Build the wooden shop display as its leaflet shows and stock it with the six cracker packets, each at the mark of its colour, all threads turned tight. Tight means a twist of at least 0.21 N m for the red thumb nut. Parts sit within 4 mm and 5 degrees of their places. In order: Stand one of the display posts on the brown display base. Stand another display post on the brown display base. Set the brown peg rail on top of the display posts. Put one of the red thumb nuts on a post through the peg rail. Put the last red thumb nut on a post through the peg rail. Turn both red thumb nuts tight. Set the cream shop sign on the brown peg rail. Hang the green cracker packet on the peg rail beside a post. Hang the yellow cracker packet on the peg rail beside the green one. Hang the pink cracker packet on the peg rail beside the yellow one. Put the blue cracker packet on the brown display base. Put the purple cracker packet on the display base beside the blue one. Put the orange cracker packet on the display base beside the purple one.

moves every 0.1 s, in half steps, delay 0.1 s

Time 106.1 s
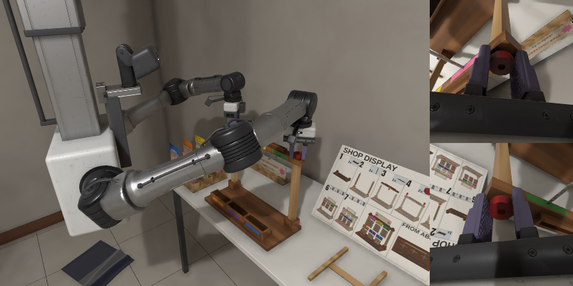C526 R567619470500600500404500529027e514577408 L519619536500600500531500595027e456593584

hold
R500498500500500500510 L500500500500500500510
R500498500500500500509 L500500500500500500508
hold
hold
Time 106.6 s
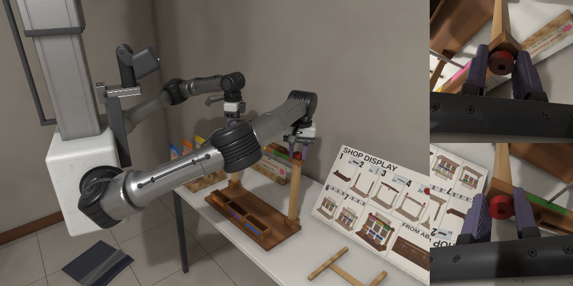C526 R567619470500600500404500529034e514577408 L519619536500600500531500595036e456593584

R500500500
hold
R500502500500476500500 L500500500500476500500
R500500500500436500500 L500500500500434500500e496490500
R500500500500404500500 L500500500498402500500
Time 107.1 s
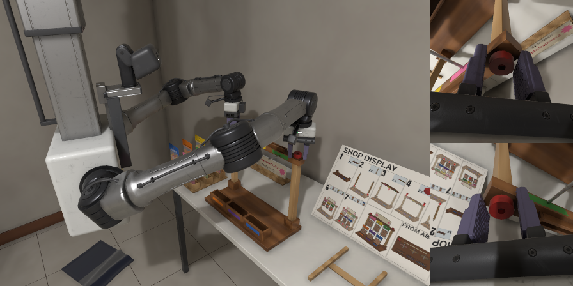C526 R567619470500600500402500518036e514577408 L519619536500600500520500598035e456592584

R500500500500392500500 L500500500498388500500
R500502500500390500500e504510500 L500500500500386500500e494484499
R500500500500390500500 L500500500500386500500
R500500500500390500500 L500500500500388500500
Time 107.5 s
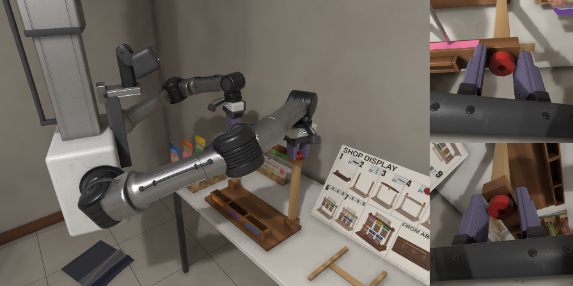C526 R568619469500600500416500446036e515580407 L519619536500600500445500584035e455590584

R500500500500390500500 L500500500500388500500e494482499
R502500500500388500500 L500498500500388500500
R500500500500388500500 L500500500500386500500
R500500500500390498500 L500500500498388500500e494484499
